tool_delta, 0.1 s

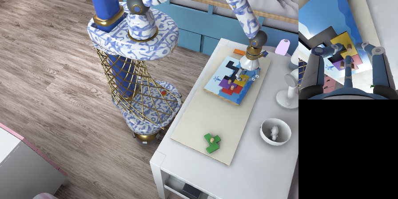R 404 983 808, 1 100 0, -5 0 -100, 38, tips 0 -26 147, 25 14 146, -22 13 146. Base. Camera 1729, -8 81 58, 100 10 0

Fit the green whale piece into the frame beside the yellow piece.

R494511480494497500505t500498500i500500500m497501500 B500500500
